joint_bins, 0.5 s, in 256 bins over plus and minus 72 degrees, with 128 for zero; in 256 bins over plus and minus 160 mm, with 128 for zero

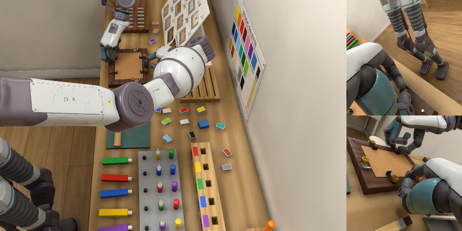R joints 61 -5 -62 41 94 -75 -90, 633 259 13, -11 19 -98, -49 84 22, 0, tips 44 96 117, 40 136 150, 7 50 80. L joints 73 66 -99 93 -63 71 64, 457 392 24, -1 -1 -100, 64 77 -2, 1, tips 27 -43 133, 27 -73 135, 9 -56 78. Torso joints 563. Base. Camera 285 -734 988, 25 60 -76, 94 -34 4

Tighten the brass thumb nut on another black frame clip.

128 128 128 128 128 128 128 0 128 128 128 128 128 128 128 128 128 128 128 128 128 128 128 128 15 130 141 133 126 115 133 128 128 128 128 128 128 128
